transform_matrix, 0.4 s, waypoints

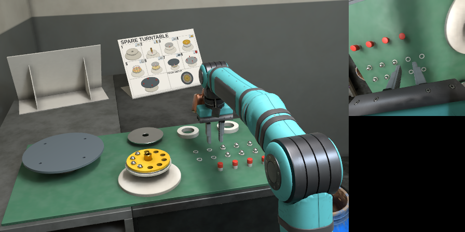R 744 -112 86, 0 1 -100, 19 98 1, 30. Camera -316 416 701, 86 -31 -41, -37 -93 -5
matrix: -0.982 0.189 0.000 0.744 0.189 0.982 0.005 -0.112 0.001 0.005 -1.000 0.086; gripper: 0.030

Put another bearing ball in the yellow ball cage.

matrix: -0.982 0.188 0.000 0.740 0.188 0.982 -0.001 -0.160 0.000 -0.001 -1.000 0.046
